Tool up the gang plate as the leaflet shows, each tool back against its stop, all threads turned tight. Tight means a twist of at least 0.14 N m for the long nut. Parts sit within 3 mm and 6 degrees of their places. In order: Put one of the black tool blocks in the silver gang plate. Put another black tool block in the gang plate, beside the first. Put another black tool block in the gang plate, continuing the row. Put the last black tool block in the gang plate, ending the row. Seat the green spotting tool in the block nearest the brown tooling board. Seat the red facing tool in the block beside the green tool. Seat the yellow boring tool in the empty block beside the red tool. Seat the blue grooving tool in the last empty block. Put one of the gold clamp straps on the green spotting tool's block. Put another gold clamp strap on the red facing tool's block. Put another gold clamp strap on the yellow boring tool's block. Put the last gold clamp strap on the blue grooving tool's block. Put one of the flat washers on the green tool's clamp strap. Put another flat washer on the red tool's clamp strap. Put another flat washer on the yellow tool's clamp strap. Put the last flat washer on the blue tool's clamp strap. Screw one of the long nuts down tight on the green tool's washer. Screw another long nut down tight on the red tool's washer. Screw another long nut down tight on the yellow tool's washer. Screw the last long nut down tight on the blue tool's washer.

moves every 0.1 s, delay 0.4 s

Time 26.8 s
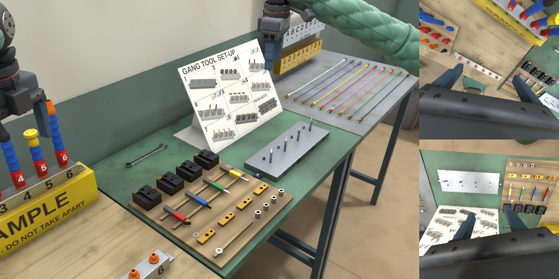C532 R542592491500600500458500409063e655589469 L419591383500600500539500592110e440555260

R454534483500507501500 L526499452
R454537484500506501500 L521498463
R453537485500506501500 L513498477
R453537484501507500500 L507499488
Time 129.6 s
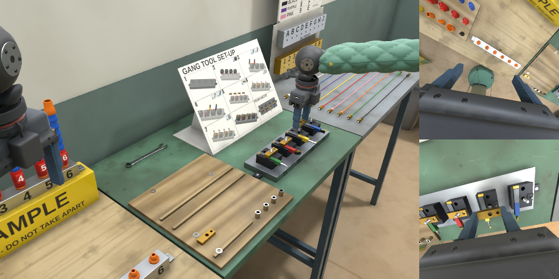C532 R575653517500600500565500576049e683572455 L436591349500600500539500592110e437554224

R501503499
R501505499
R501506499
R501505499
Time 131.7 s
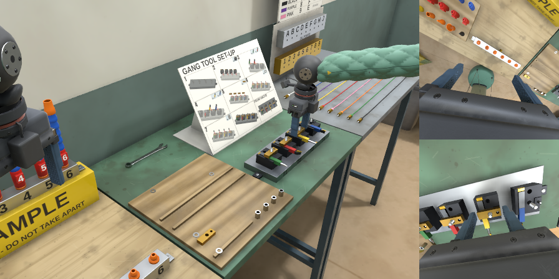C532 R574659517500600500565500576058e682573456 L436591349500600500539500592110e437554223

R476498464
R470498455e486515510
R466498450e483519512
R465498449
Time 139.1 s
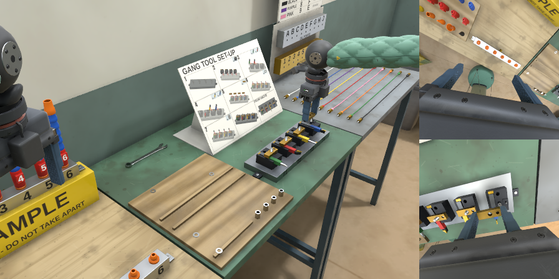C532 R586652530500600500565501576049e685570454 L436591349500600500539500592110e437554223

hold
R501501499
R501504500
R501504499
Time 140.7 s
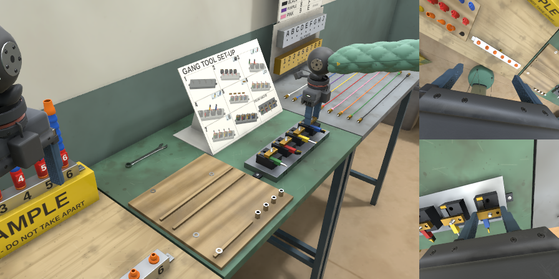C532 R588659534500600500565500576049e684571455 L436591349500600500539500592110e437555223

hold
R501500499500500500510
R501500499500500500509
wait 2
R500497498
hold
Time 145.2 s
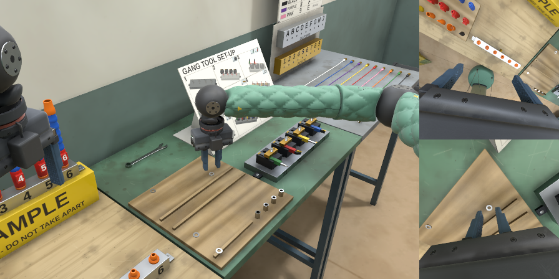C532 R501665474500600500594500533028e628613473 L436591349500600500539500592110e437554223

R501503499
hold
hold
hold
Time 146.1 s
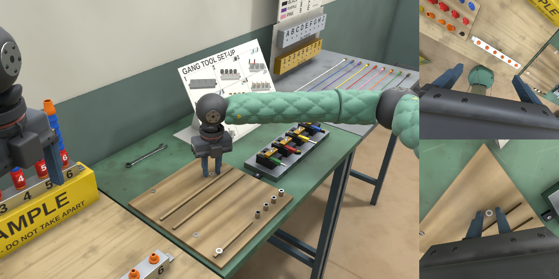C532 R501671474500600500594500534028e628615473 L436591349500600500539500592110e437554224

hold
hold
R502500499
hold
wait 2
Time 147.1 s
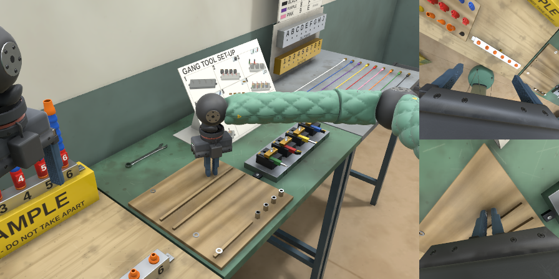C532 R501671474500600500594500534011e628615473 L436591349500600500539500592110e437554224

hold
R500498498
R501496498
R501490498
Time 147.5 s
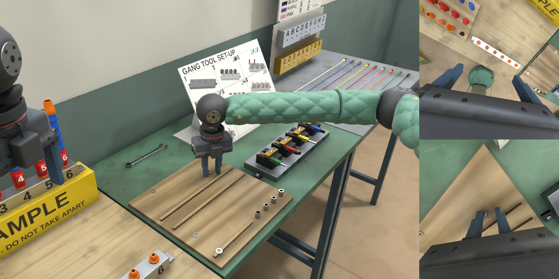C532 R502671474500600501594500534028e629615473 L436591349500600500539500592110e437554224

R501483499
R500482499
R501487499
R500492499
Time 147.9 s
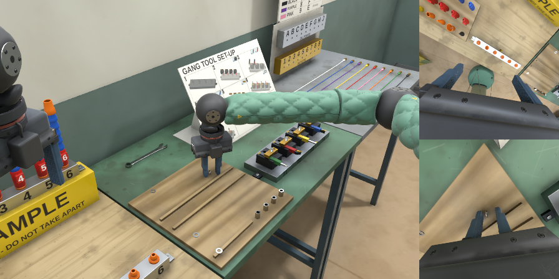C532 R501671474500600500594500534028e628615473 L436591349500600500539500592110e437554224

hold
hold
hold
hold
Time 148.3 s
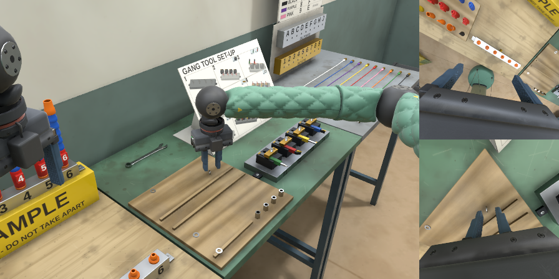C532 R502665474500600500594500534028e628614473 L436591349500600500539500592110e437554223

R502491495500500500540
R503482492500500500540
R504468489500500500540
R505458488500500500538
R504463490
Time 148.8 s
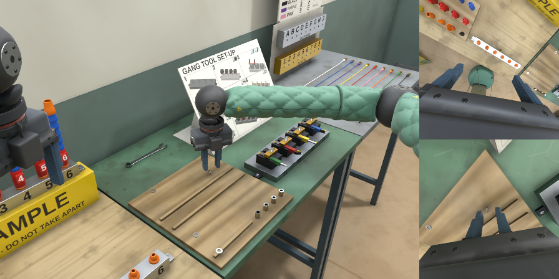C532 R501665474500600500594500534028e628613473 L436591349500600500539500592110e437554224

R502476495
R501489498
hold
hold
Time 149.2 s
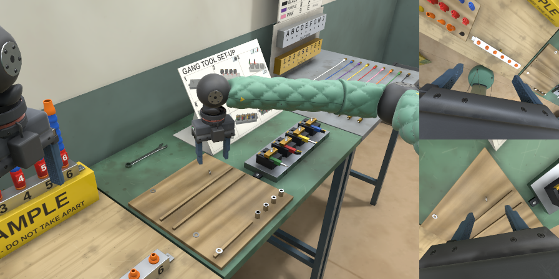C532 R503654470500600500594500534068e629611474 L436591349500600500539500592110e437554224

hold
hold
hold
R499500500500500500460
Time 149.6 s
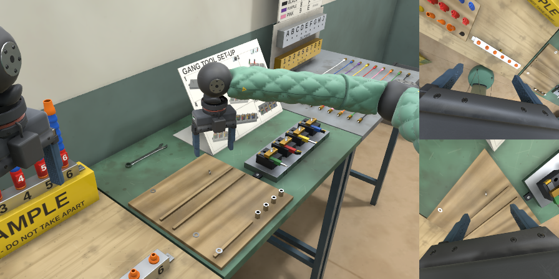C532 R503648469500600500594500534089e629610474 L436591349500600500539500592110e437554224

R497504502500500500460
R493511506500500500460
R490517509500500500460
R490523507500500500464
R493525504
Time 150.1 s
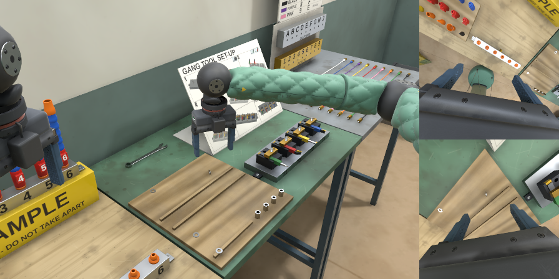C532 R503648470500600500594500534089e628610474 L436591349500600500539500592110e437554224

R497526502
R500524500501500501500
R501520498
R501514498
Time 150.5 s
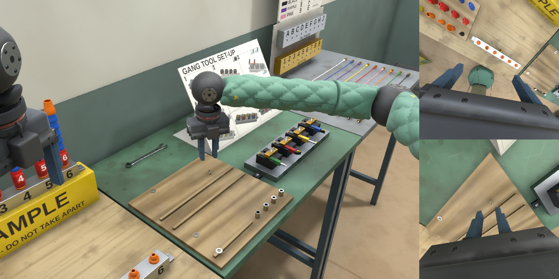C532 R499657473501600499594500534028e625613474 L436591349500600500539500592110e437554224

R500507499
R499502499
R497498498
R495498496
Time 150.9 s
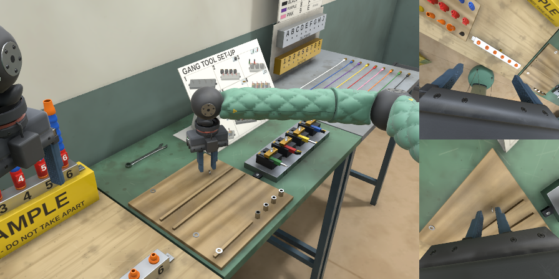C532 R498667473500600500594500534028e625616473 L436591349500600500539500592110e437554224

R495498496
R496498497
R498496499
R500494499
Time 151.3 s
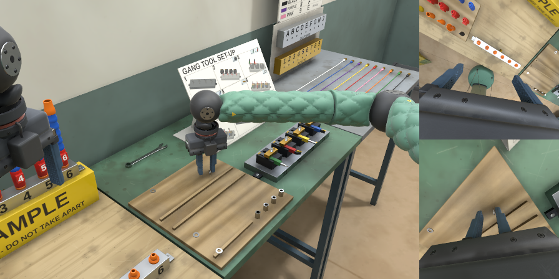C532 R497669473500600500594500534028e625617473 L436591349500600500539500592110e437554224

R504491500
R507489500
R507491500
R505494500
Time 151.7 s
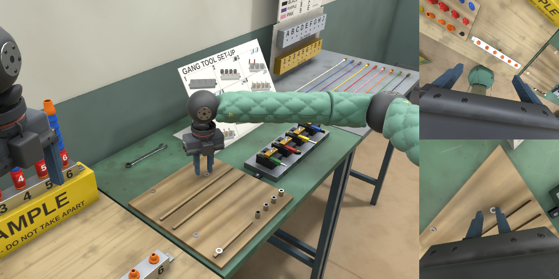C532 R495668473500600500594500534028e623618473 L436591349500600500539500592110e437554224

hold
hold
hold
R501498499500499500500
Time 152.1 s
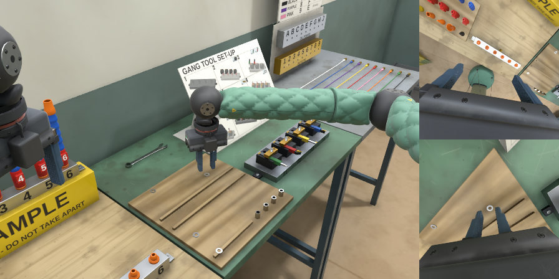C532 R498665473500600500594500534028e625616473 L436591349500600500539500592110e437554224

R502499499500498500500
R502504498500497500500
R502509498
R501512499500499500500e494503500
R501512499e494503500
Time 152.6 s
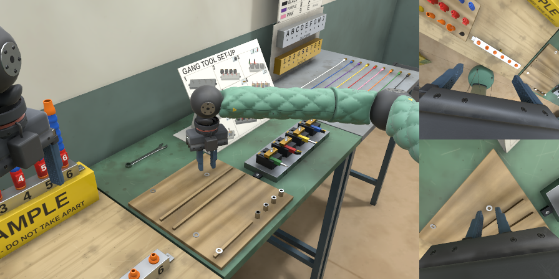C532 R498665473500600500594500535028e625616473 L436591349500600500539500592110e437554224

R501507499e494506499
R501503499
hold
hold
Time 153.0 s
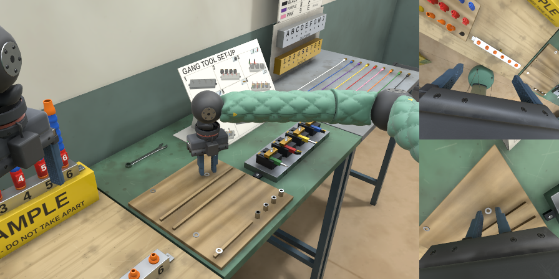C532 R498670473500600500593500537028e625616473 L436591349500600500539500592110e437554224

R500500498500500500483
hold
hold
hold
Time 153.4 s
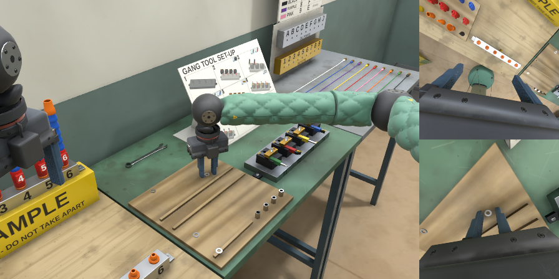C532 R499671473500600500593500537028e626616473 L436591349500600500539500592110e437554224

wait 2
R501495499
R502489499
R505473500
R511460501
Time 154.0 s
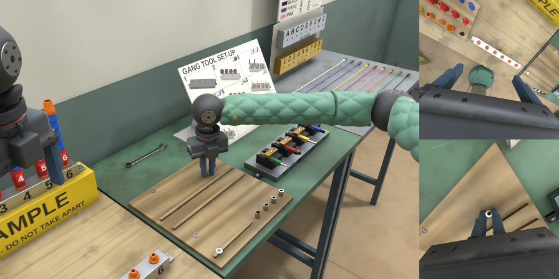C532 R498671473500600500593500537013e625616473 L436591349500600500539500592110e437554224

R523458505
R535463507
R543476510
R546489511
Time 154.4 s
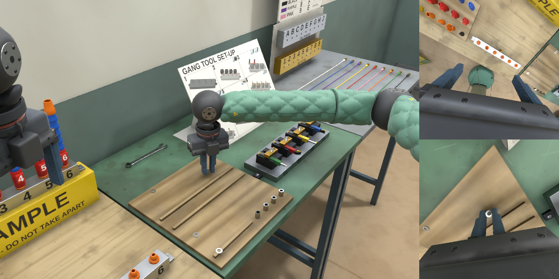C532 R499667473500600500593500537013e626615473 L436591350500600500539500592110e437554224

R546497511
R547498511
R545498510
R545498511
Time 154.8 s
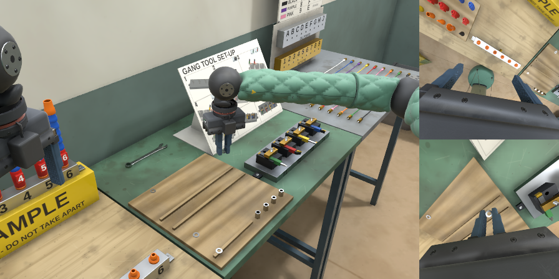C532 R512653477500600500593500537013e639605473 L436591349500600500539500592110e437554224

R542498510
R534499507
R522500504
R512500502
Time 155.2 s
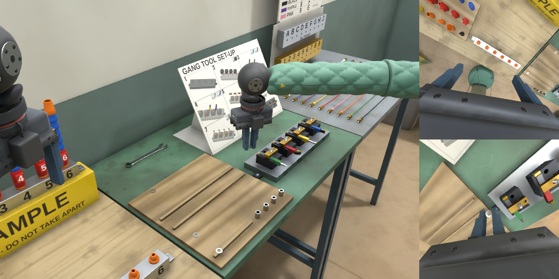C532 R532652482500600500593500537013e658593468 L436591349500600500539500592110e437554223

hold
R501499499
hold
hold
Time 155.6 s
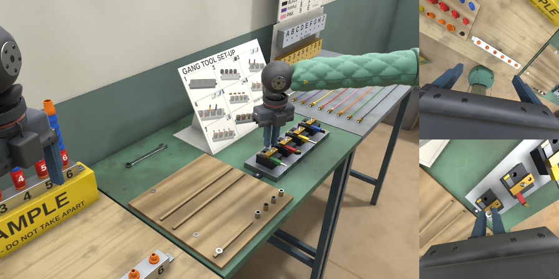C532 R546653485500600500593500537013e670582463 L436591349500600500539500592110e437554223

hold
hold
R500502499
R500507499
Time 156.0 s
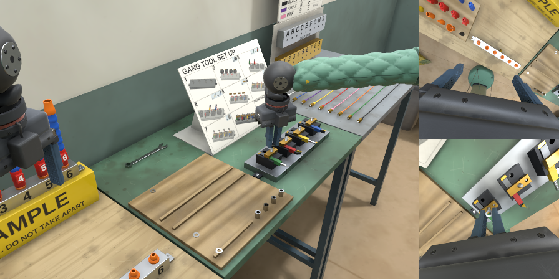C532 R547653486500600500593500537013e671581463 L436591349500600500539500592110e437554224

R501507499
R501503499
R500501499
R500502498
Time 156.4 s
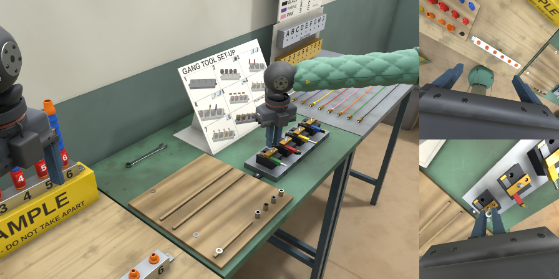C532 R547654486500600500593500537013e671581463 L436591349500600500539500592110e437554224

R501503499
R501504499
hold
hold
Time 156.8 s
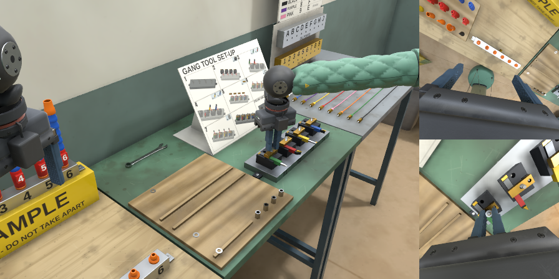C532 R547656486500600500593500537013e671582463 L436591349500600500539500592110e437554224

hold
R501498499501500500510
hold
hold
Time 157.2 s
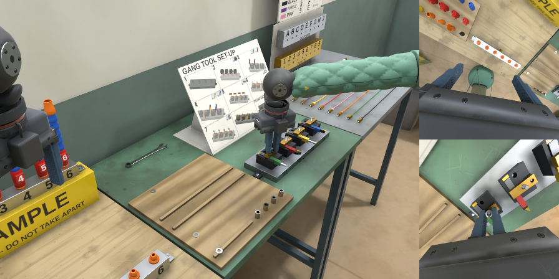C532 R547658486500600500593500537013e671582463 L436591349500600500539500592110e437554224

hold
R500497499
R500493499
R500488498
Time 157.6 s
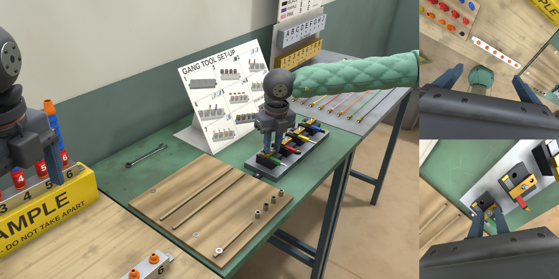C532 R547658486500600501593500537023e671582463 L436591349500600500539500592110e437554224

R500483497
R496484492500502500500
R489491484500505500500
R481497473500508500504
R473498463500512500500
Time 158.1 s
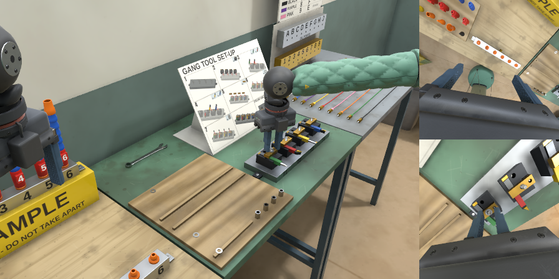C532 R547656486500600500593500537023e671582463 L436591349500600500539500592110e437554224

R468498455500514500500
R466499453500515500500
R465498451500515500500
R465498450500515500500e453533513
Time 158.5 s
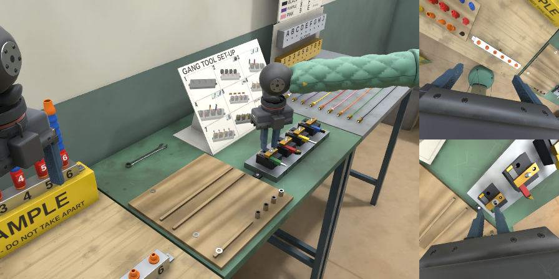C532 R542652480500600500595500531028e668584465 L436591349500600500539500592110e437554224

R465498451500515500500e451533511
R463497449500516501500
R463498449500516500500
R465499452500516500500
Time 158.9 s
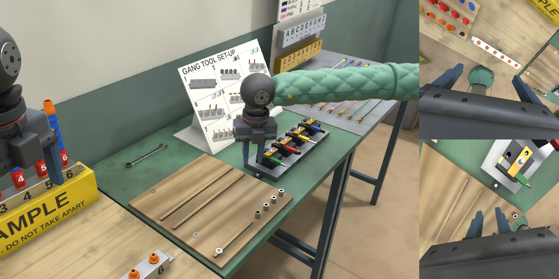C532 R528652461500600500600500510027e654596470 L436591349500600500539500592110e437554224

R465504452500515500500
R466512452500515500500
R468520454499514500500
R473525460499512501500
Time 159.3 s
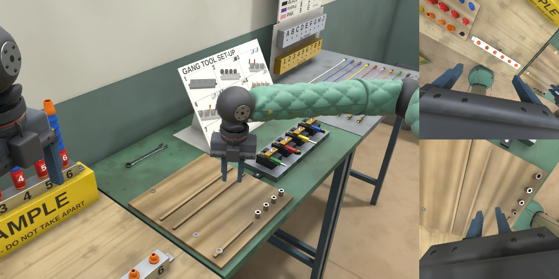C532 R513652440500600501599500487027e634609473 L436591349500600500539500592110e437555224

R481523471500509501500
R489515484500505500500
R495507492500502500500
hold
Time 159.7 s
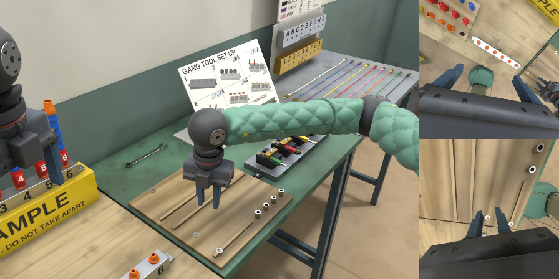C532 R498657421501600500594500466027e611622472 L436591349500600500539500592110e437554224

hold
hold
hold
R500504498
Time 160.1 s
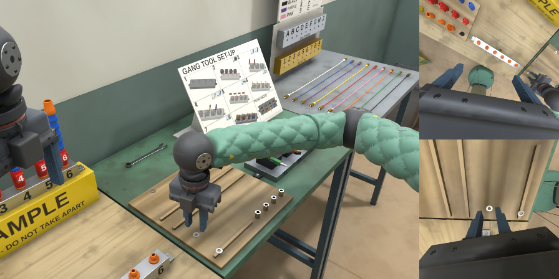C532 R492665413501600500590500457027e602628470 L436591349500600500539500592110e437554224

R501510498
R501512499
R501511499
R500508499
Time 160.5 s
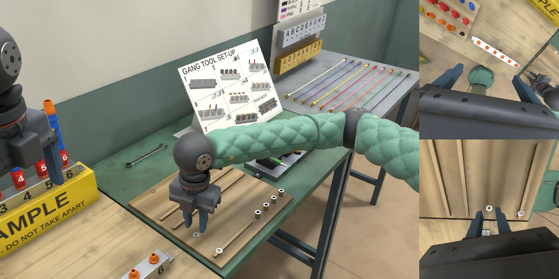C532 R492665413500600500590500457027e602628470 L436591349500600500539500592110e437554224

R500504499
hold
R501499499500500500485
hold
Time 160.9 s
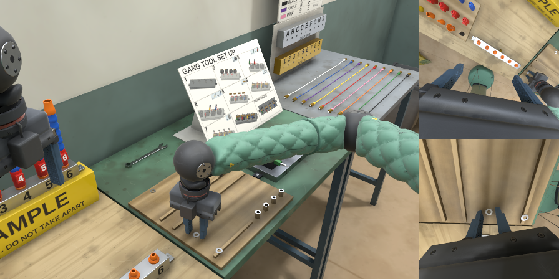C532 R492671413500600500590500457027e603630470 L436591349500600500539500592110e437554224

hold
hold
hold
hold
R500495498
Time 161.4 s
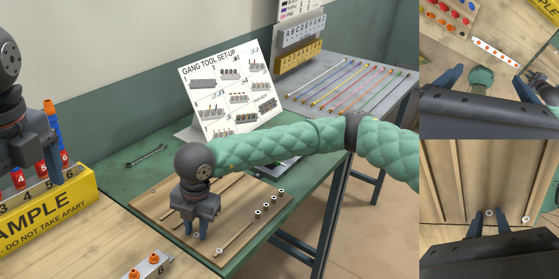C532 R492671413500600500590500457019e603631470 L436591349500600500539500592110e437554224

R501488499
R504473503
R508461508
R515458517e513478506
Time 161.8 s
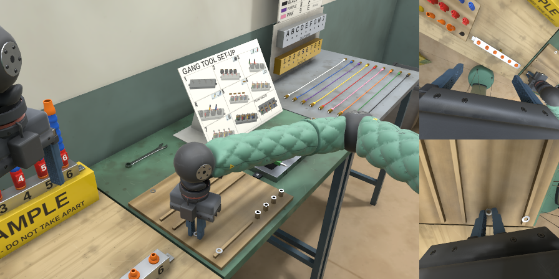C532 R492672413500600500590500457014e603631470 L436591349500600500539500592110e437554224

R522464527
R527477533
R529491536
R530497538
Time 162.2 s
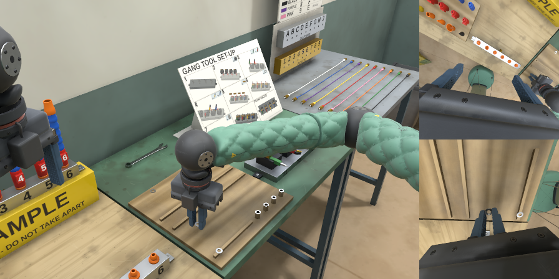C532 R493662414500600500590500457014e604627471 L436591349500600500539500592110e437554224

R529498537
R529498536
R530498536
R530498537
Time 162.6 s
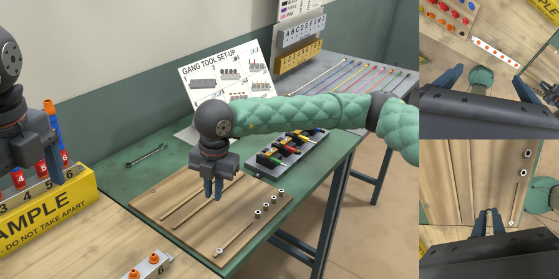C532 R504652428500600500590500457014e620616473 L436591349500600500539500592110e437554224

R530498538
R530498537
R530498537
R530498537
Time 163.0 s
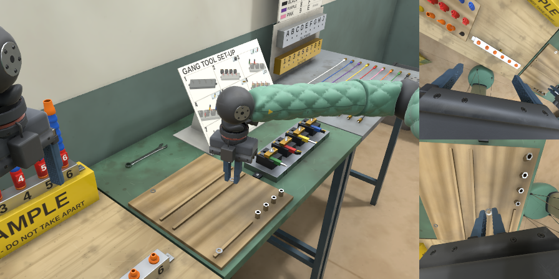C532 R516652444500600500590500457014e639606473 L436591349500600500539500592110e437554224

R530498536
R530498538
R530498538
R530498537
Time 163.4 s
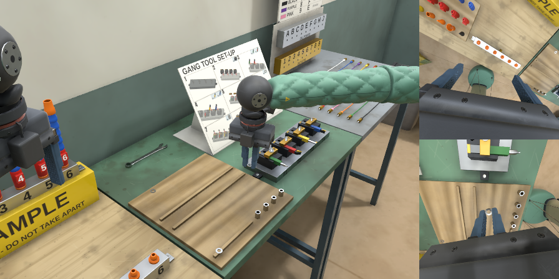C532 R529652461500600500590500457014e655595469 L436591349500600500539500592110e437554224

R530498536e514488493
R530498536e514491493
R530498537e511493494
R526499532
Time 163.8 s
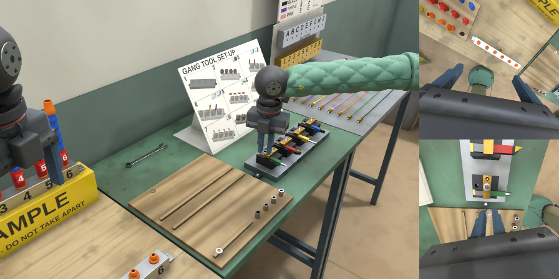C532 R542652477500600500590500457014e667585465 L436591349500600500539500592110e437554224

R521499526
R514500516
R508499509
R503499502
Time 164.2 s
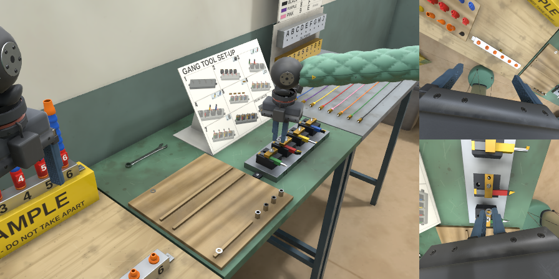C532 R554652493500600500590500457014e676578460 L436591349500600500539500592110e437554224

hold
R501498499
hold
R501498498
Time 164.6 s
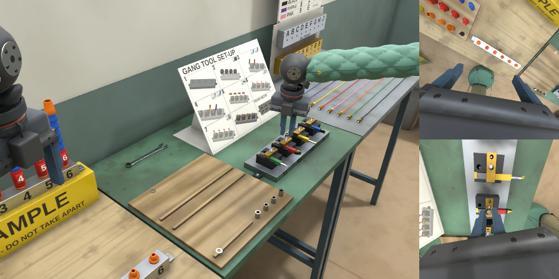C532 R561653502500600500591500457014e678575459 L436591349500600500539500592110e437554224

R500502497
R500505496
R500505497
R500503498
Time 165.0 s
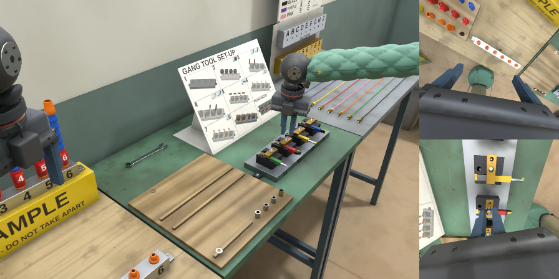C532 R561653502500600500590500457014e679575459 L436591349500600500539500592110e437554224

R500502498
R501502499
R501502499
R501502499
